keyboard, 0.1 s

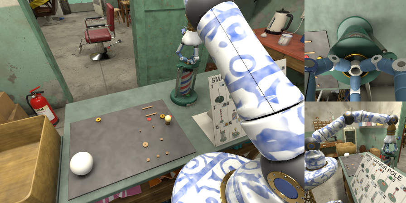R 176 355 693, 1 100 -1, 97 -1 -22, 17, tips 0 -16 132, 14 9 132, -14 9 132. Base. Camera 589, -1 66 75, 100 1 0

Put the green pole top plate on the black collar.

> f2 x15
